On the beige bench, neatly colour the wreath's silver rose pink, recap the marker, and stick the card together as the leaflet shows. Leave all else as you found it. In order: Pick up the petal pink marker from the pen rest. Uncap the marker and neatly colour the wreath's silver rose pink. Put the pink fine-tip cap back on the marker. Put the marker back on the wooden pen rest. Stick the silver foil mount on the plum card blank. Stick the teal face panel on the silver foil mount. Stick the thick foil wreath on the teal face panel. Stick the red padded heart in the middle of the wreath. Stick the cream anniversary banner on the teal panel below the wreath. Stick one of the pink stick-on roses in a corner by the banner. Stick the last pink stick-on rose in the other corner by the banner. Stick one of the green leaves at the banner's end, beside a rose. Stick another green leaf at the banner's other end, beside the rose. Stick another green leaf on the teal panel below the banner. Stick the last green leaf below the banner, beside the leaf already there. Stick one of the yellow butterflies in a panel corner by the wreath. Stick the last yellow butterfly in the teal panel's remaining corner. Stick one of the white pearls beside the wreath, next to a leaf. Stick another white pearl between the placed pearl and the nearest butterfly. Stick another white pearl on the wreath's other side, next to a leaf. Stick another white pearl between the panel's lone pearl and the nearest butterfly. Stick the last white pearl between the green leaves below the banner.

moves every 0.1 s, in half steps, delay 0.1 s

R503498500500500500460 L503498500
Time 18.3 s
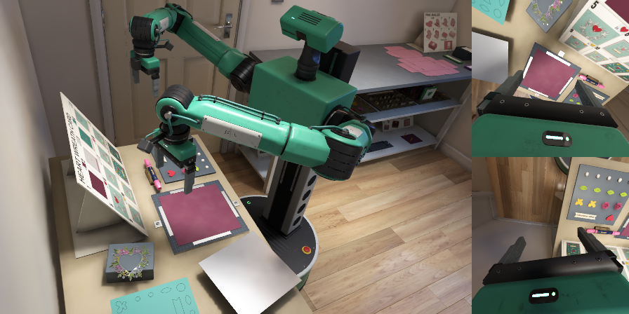C538 R442653528501600500571500429110e453613619 L485649411500600500430500571110e577607401

R508502486500510500460 L517506508500504503500
R515510464500524500460 L540520522497512506500
R524518440500540500460 L567534534495520509500
R532522420499554501462e480468428 L586544546495526511500e580514460
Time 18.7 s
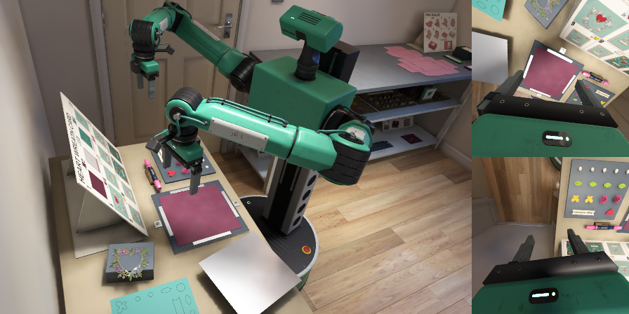C538 R444655523501600500561500421059e452611616 L490653415497600499434499575110e581608398

R534526411499562501500 L596550553493528513500e585516462
R534530409500564500500 L598552554492528512500e578522467
R533530410500564500500 L583544549493526510500e564518476
R534530409499564501500 L566534538494520506500
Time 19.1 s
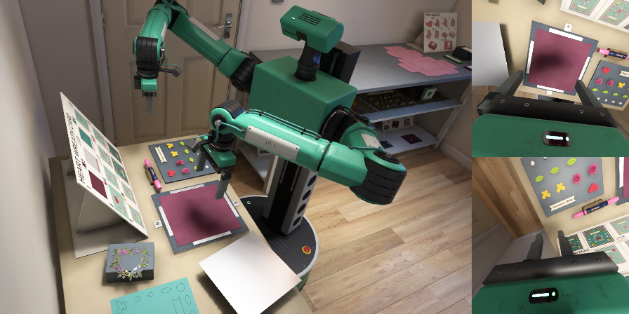C538 R451661504501600501518501402032e449602598 L510664426487599494451499587110e599611390

R534530409497564500500 L542520523497512503500
R533530407497566500500 L517508511
R531530409497564500500
R533528410499564501500e516476393
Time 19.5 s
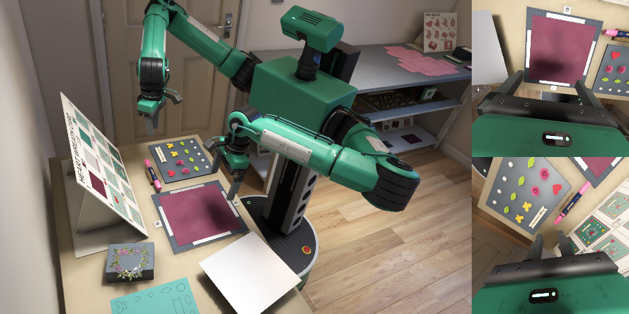C538 R458668483500600501470501405032e448595576 L517668430484598493458500591110e606613387

R533528410499564501500e523478392
R534528409497564500500e524486393
R533530413497564500500e520500400
R529534420497562500500e509524409
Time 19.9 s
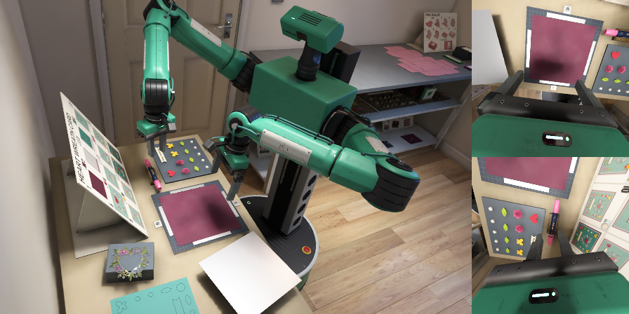C538 R465675463500600501428501430032e453590553 L517667429484599493458500591110e606613388

R521542440499546501500e502532431
R510552469499522501500e499530452
R505540489e496522475
Re497512492
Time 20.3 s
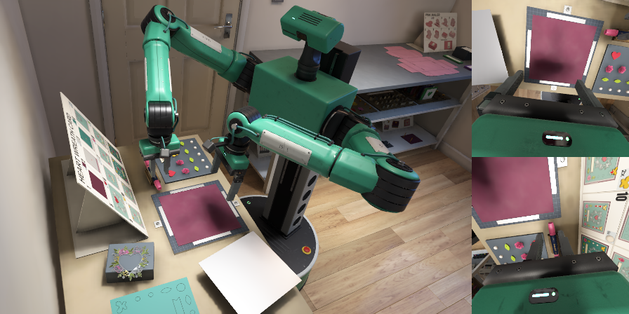C538 R468685452500600501412500452032e454595538 L517668429484599493458500591110e606613387

R500500503
hold
hold
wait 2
R502498504 L502498504
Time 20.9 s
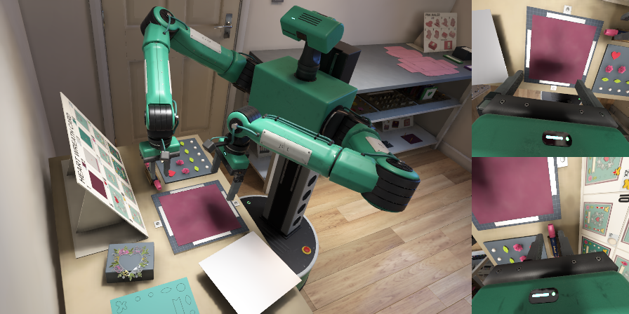C538 R468686452500600500412500452032e454596537 L517668429484599493458500591110e606613388

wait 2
L501498501
hold
R501502501
R497520503
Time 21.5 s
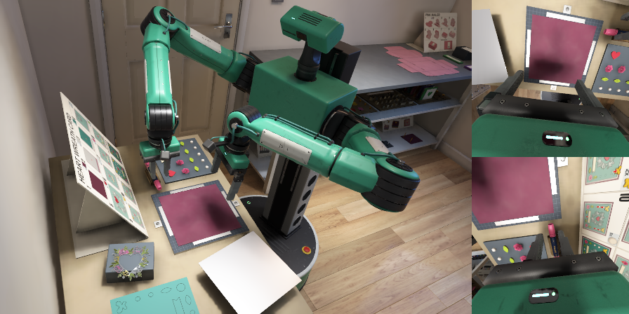C538 R468686452500600500412500452032e454596537 L517667430484599493458500591110e606613388

R496536504500502500500
R496542504
R497540503e486534492
R500536503e481542493
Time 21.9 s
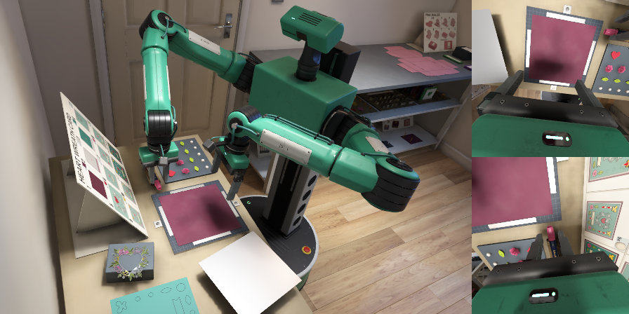C538 R467693453500600500412500453032e452599536 L517667430484599493458500591110e606613388

R499528501
R501516501
hold
R501498501
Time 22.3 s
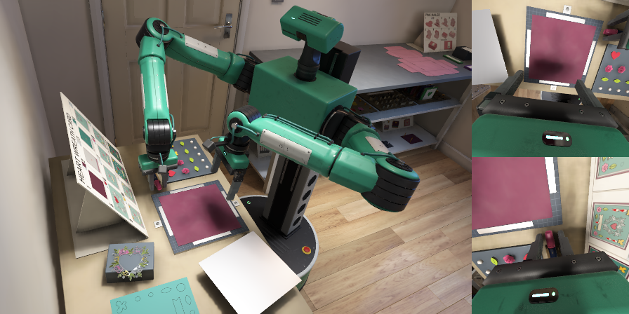C538 R467699453500600500412500453032e450605535 L517667430484599493458500591110e606613388

hold
R500498503500502500468 L500498503501498501460
L499494504509490508460
R501498501 L497492506517482517460
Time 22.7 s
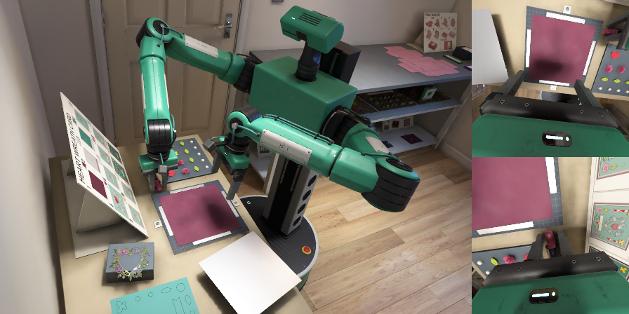C538 R467699453500600500411500453019e450605535 L517667430484598493458499591095e606613387

L496488510526472522464
L493484513533466526500
L492484512539466526500e555534486
R501492501 L492484512543466524500e555534489
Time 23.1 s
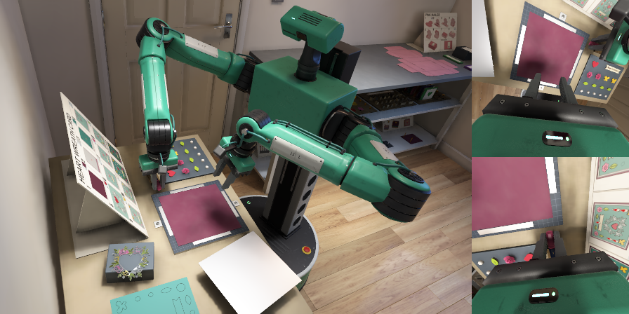C538 R467699453500600500411500454015e450605535 L516665431469595507443476578038e615619385

R501466501 L492486512546466521500
R502438507500496500500 L492484512547468520500
R505424527499484501500 L492484512549470518500
R507426548497470503500 L492484512551474516500
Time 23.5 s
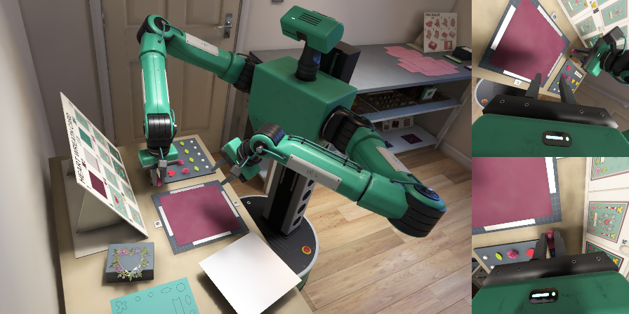C538 R467692453500600500412500453015e450602537 L513662433449582527433443547038e626627383

R506438555499454504500 L490486510553476514500
R503452552499442507500e494484555 L490486507554476513500
R500464544500436508500e494492547 L490488507554480510500
R498470534500434508500e493500537 L487490505548484507500
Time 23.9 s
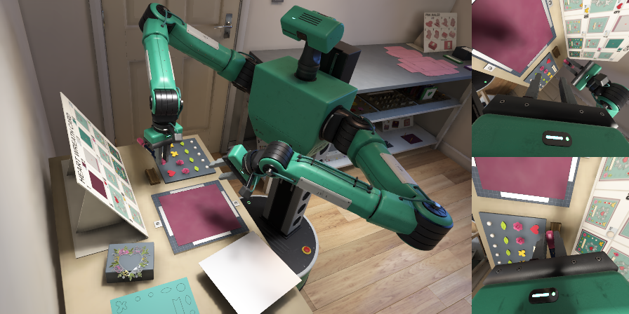C538 R469679463496600497432496427015e449596551 L511659435434561544434425507038e635637382

R495474528502434510500e492504531 L473506496528492505500
R496476524502436510500e494504527 L466516492509498503500
R496480521502436510500e495504523 L476512496
R496482518503436511500e495504520
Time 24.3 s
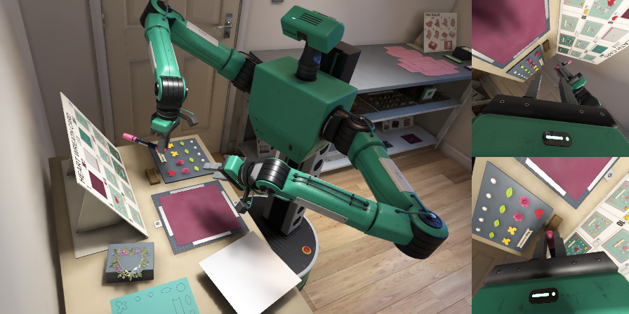C538 R468673469491599494476492403015e448596559 L506660434429547552437424484038e634643382

R500482514503436511500e496506516
R503484514505438513500e496506513
R505486510505438513500e497504509
R506488506507436513500e499502504
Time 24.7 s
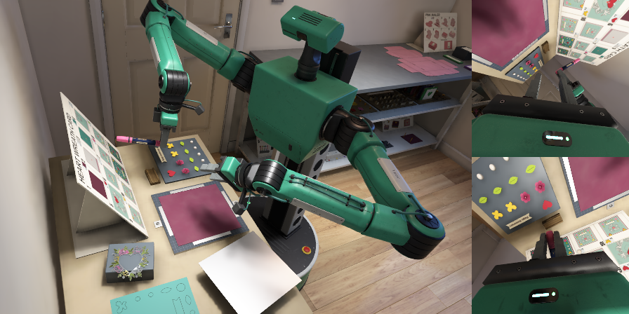C538 R467669473486599491525495403015e447597564 L505661434429548552437424484038e634643382

R510488501507436513500e500502497
R514488497506438514500e500500492
R515492493507438515500e500500486
R519494488510438515500e502498477
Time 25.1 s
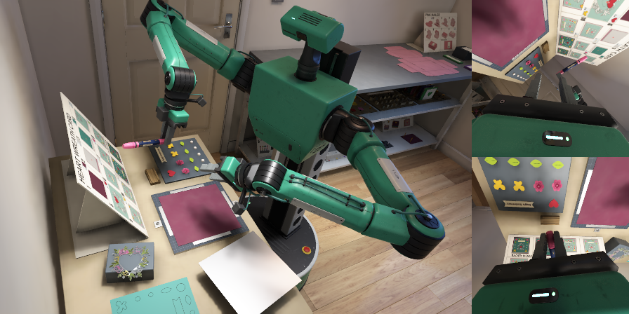C538 R469667473482598488568504427015e447597565 L505661434429548552437423485038e634643382

R528496477510438515500e506496464
R536498465509438517500e510494452
R547502451509438517500e515492432
R556504435512438517500e523492412
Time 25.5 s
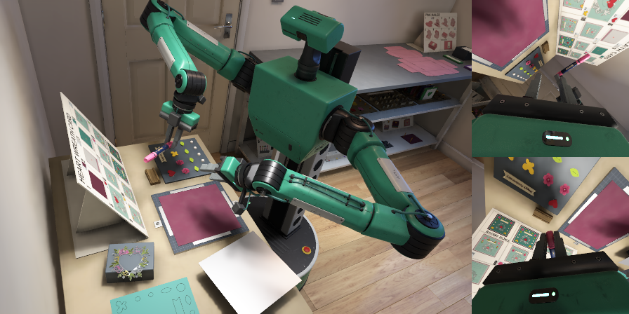C538 R475667467476596485593518467015e448596557 L505661434429548552437424485038e634644382

R567508420512438517500e533494396
R570512415512442517500e540498391
R559508429509454514500
R543504452505468510500
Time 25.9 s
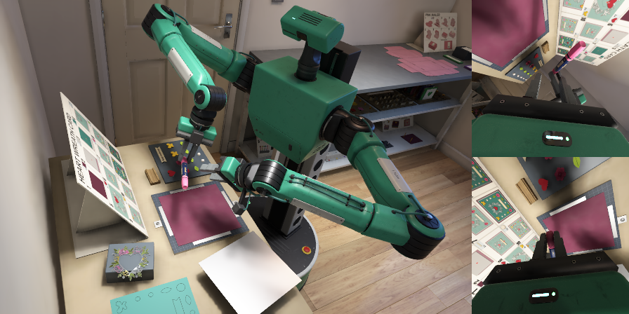C538 R488669450472594482594531514015e456594536 L505661434429548552437424485038e634643382

R519502480502484504500
R504500496
R500498503
hold
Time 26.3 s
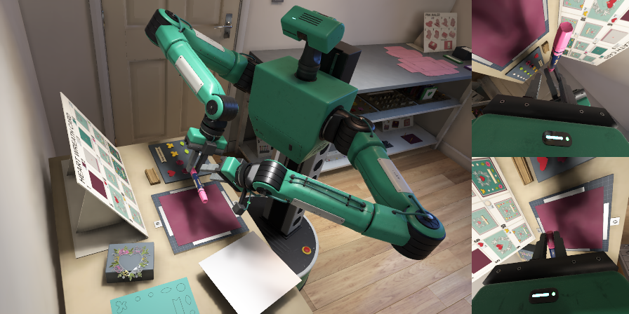C538 R494670443471594481589534529015e459594528 L505661434429548552438423485038e633643382

hold
L497502500
L483516489
L468530478501502499500
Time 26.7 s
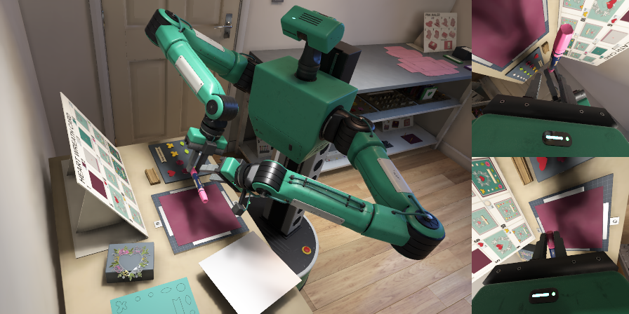C538 R494669443471594481589534529015e459594528 L505662433429548552438423485038e633644382

L464534477
L468530484500500500500e467516499
L481518493e484506499
hold
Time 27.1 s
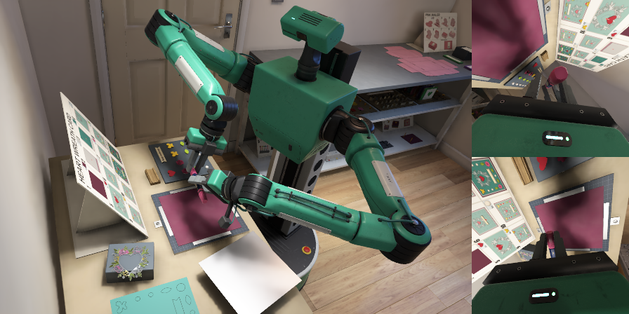C538 R494670443471594481589534529015e459594528 L497669428430548553437424485038e627648381

hold
hold
hold
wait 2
L499496504
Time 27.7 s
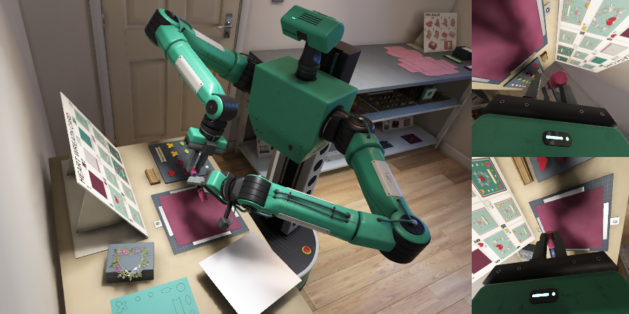C538 R494670443471594481589534529015e459594528 L497669428429547553437424485038e627648381

hold
hold
hold
L500498503500500500462
hold
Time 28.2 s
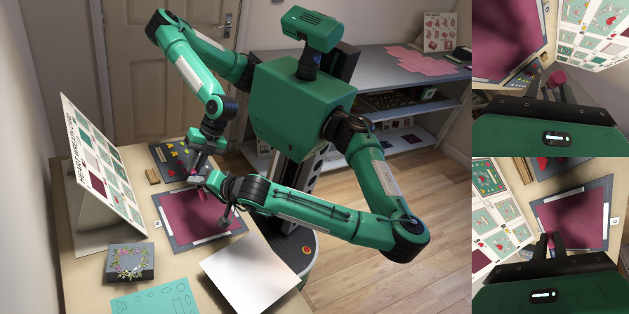C538 R494669443471594481589534529015e459594528 L497669429430548553437424485038e627648381

hold
hold
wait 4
L501498499
L504496490
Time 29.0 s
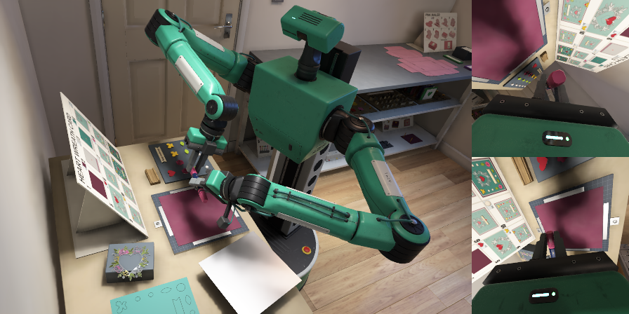C538 R494669443471594481589534529015e459594528 L497669428430548553437424485017e626648381

L508496480
L511496474
L512496473
L513496466
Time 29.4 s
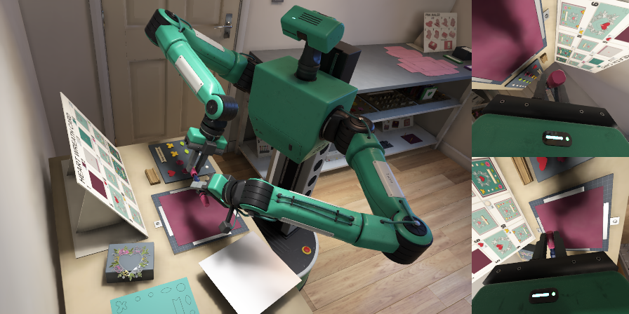C538 R494669443471594481589534529015e459594528 L499668424429547553437424485017e629649381

L512496470
hold
hold
L499498504
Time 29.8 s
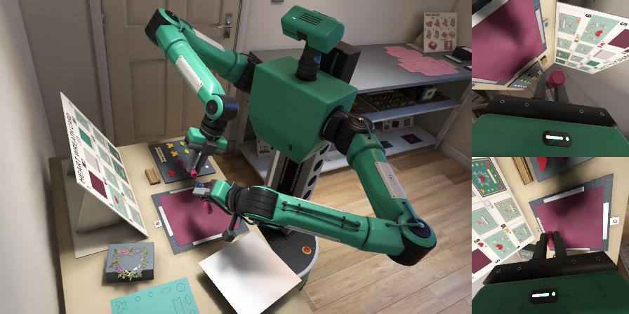C538 R494669443471594481589534529015e459594528 L501668418430547553437424484017e632650382

hold
L493498493493500499500
L480498475477498495500
L468498456462498491500e456452494
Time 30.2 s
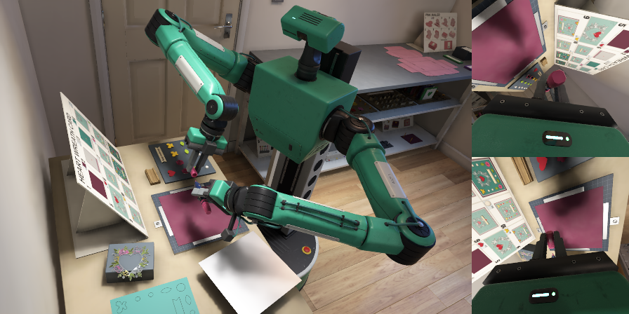C538 R494669443471594481589534529015e459594528 L499668417430550551437424488017e631649382

L457498437450498486500e443438499
L451496426441500480500e425432503
L448496424439502478500e417434509
L450494422439504478500e411438515
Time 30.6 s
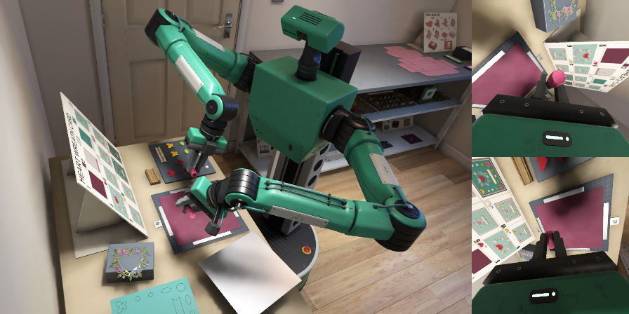C538 R494670443471594481589534529015e459594528 L490668402437573527428432516017e619637381

L453492422440504473500e407442522
L453492422443506470500e402442531
L451492421443508468500
L454492423447508466500
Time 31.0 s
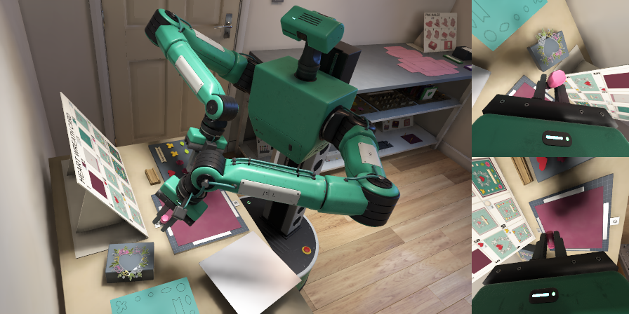C538 R494670443471594481589534529015e459594528 L479667385455589494419462544017e599624386

L458492428449508463500
L469504443460506470500
L482526469477502484500
L493532487490502493500e472512512
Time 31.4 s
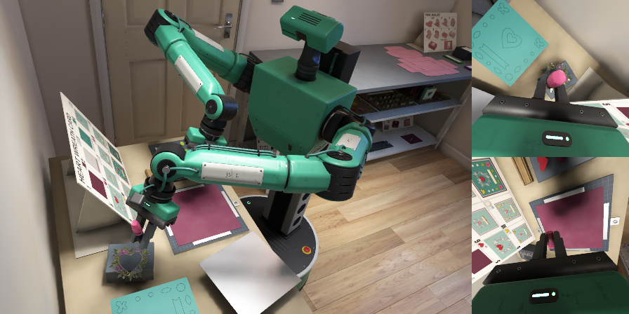C538 R494670444471594481590534529015e459594528 L470667371475591467416497555017e579617396

L500518497
L501502501500500500500
hold
hold
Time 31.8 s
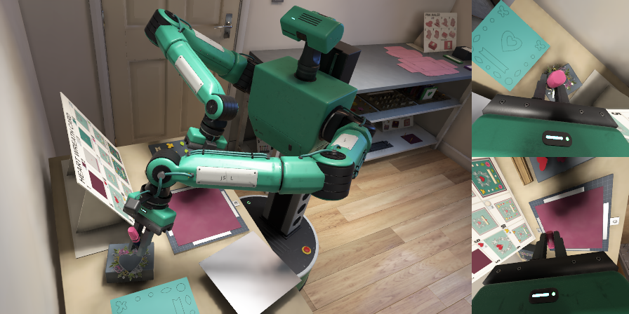C538 R494669443471594481589534529015e459594528 L470671369477591464416500555017e576618397

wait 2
L503498503
hold
L501498501
hold
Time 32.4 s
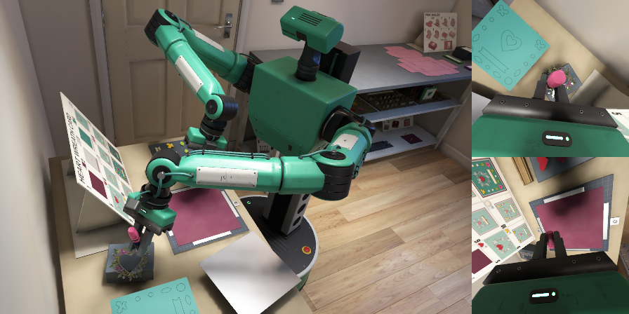C538 R494669443471594481589534529015e459594528 L470671369477591465416500555017e576619397

hold
L501498501
L500500500
L500504497
L498506496
L497506497
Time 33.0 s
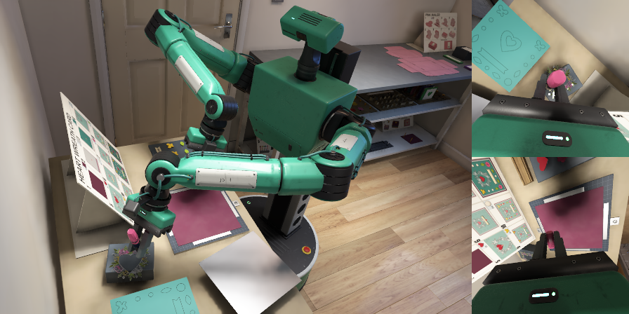C538 R494669443471594481589534529015e459594528 L470672369477591465416500555017e575619397

L497504497
L498504496
L498504496
L498506496
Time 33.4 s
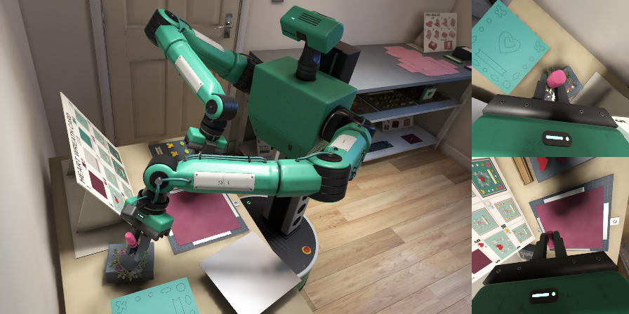C538 R494669443471594481589534529015e459594528 L469674367477591465416500555017e574620397

L497506497
L497506497
L497504494
L498504496
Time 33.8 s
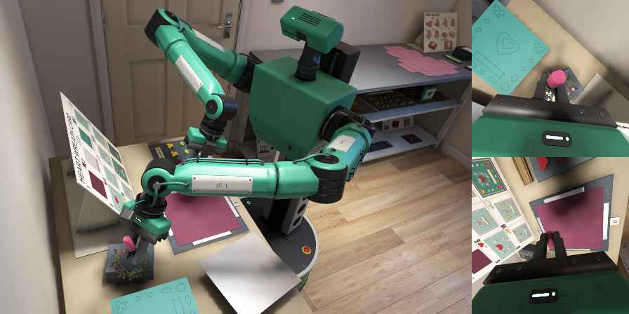C538 R494669443471594481589534529015e459594528 L468676366477591465416500555017e573622397

L499502499
L500500500
L500500500
L500502500
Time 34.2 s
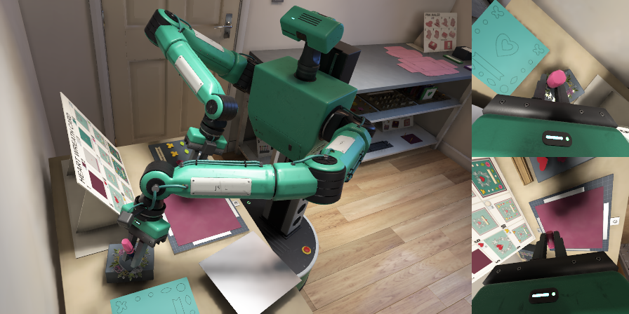C538 R494669443471594481589534529015e459594528 L467677365477591465416500555017e573623397

L500502500
hold
L500500500
L500502500
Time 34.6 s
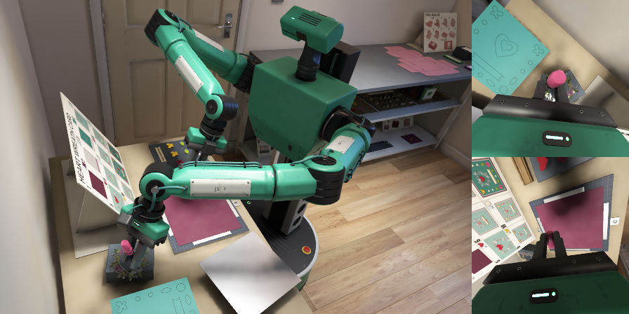C538 R494669443471594481589534529015e459594528 L467677365477591465416500555017e572623398

hold
L501500501
L500502500
L501498501
hold
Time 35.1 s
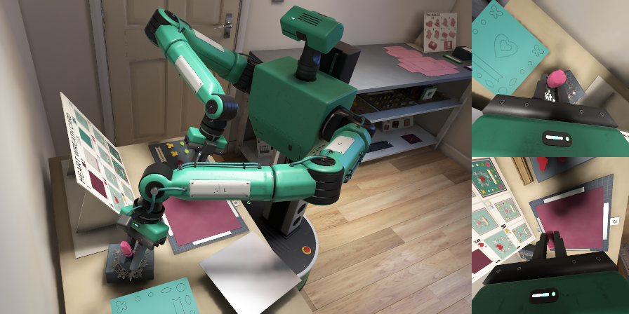C538 R494669444471594481589534529015e459594528 L467678364477591465416500555017e572624398

hold
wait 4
L502498504
L503500506
L502500504
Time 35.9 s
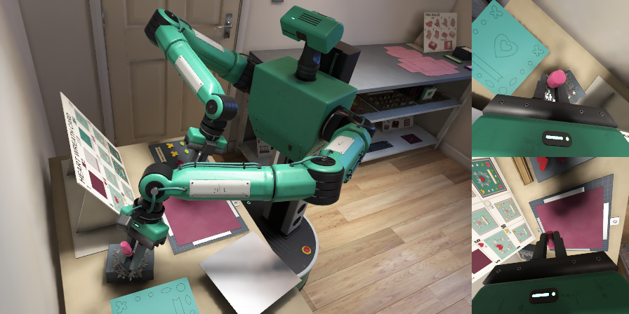C538 R494669443471594481589534529015e459594528 L467678365477591465416500555017e572624398

L499498501
L499500499
L500500497
L503498497
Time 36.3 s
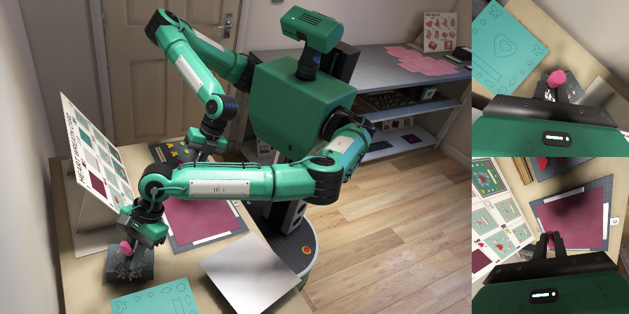C538 R494669444471594481589534529015e459594528 L467678365477591465417500555017e572624398

L507498498
L507500501
L506500506
L502498507
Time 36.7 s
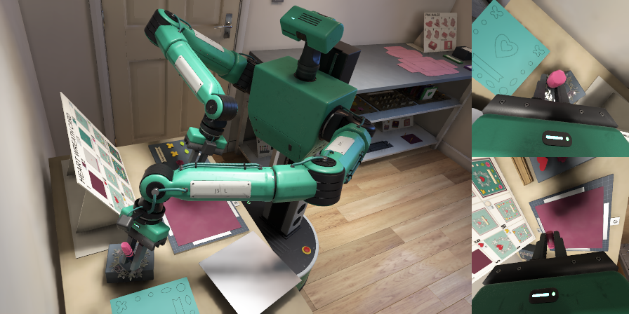C538 R494670443471594481589534529015e459594528 L467678364477591465416500555017e573624397

L500498508
L497500506
L494498503
L494498500
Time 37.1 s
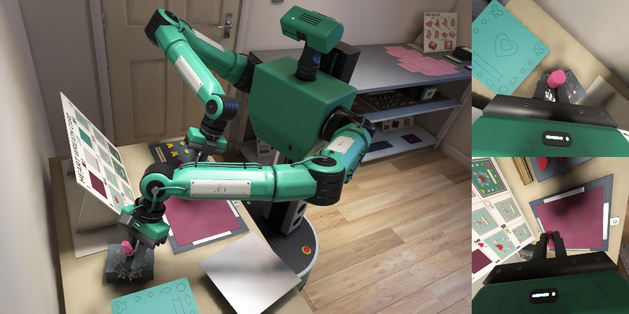C538 R494669443471594481589534529015e459594528 L467678365477591464416501555017e572624397

L497500497
L501498496
L503498494
L506500494
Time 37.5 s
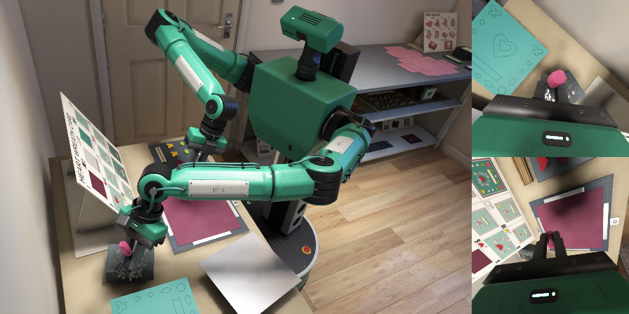C538 R494669444471594481589534529015e459594528 L466678365477591465417500555017e571624398

L507500498
L509498503
L509498505
L506500508
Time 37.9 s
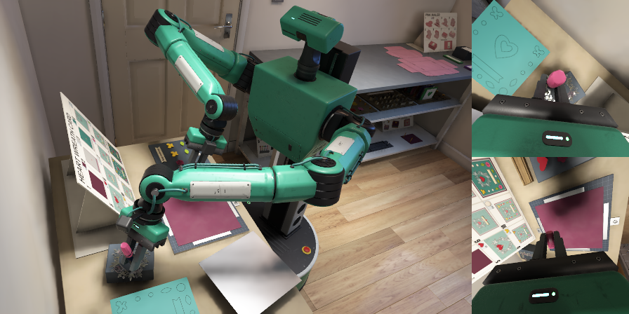C538 R494669444471594481590534529015e459594528 L467678364476591465416500555017e573624397

L503500508
L499498510
L496498510
L494498506
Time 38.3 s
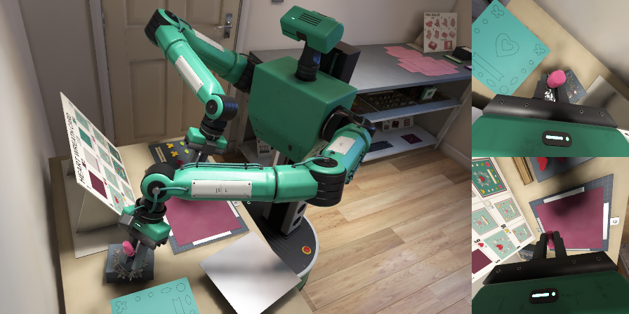C538 R494669443471594481589534529015e459594528 L468678365477590464416500555017e573624397

L494500500
L494498497
L496498496
L498500493
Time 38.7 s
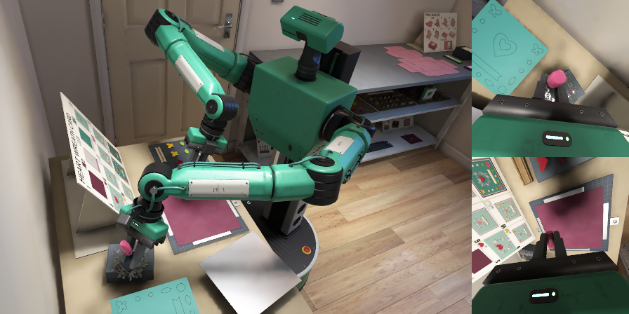C538 R494669444471594481589534529015e459594528 L466678365477591465417500555017e571624398

L504498493
L508498494
L510498495
L510498501
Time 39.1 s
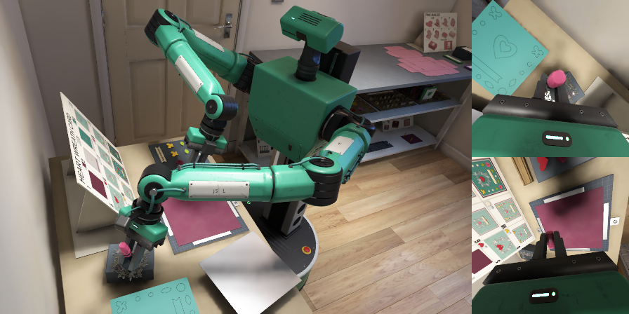C538 R494669444471594481590534529015e459594528 L467678364477591465416500555017e572625398

L509498505
hold
hold
hold
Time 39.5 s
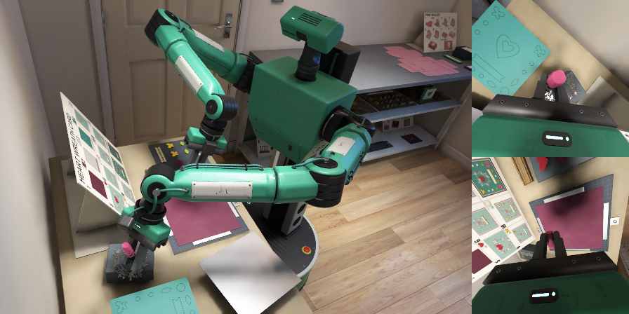C538 R494669443471594481589534529015e459594528 L468678364477591465416500555017e573624397

L503500506
L503500508
L502500510
L500500511
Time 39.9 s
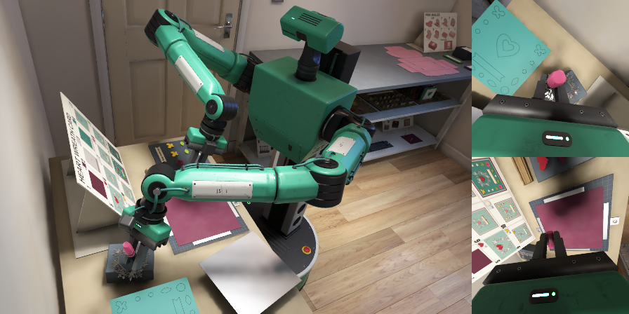C538 R494669443471594481589534529015e459594528 L468678364477590464416500555017e574624397

L496500510
L493498507
L492500503
L492500500
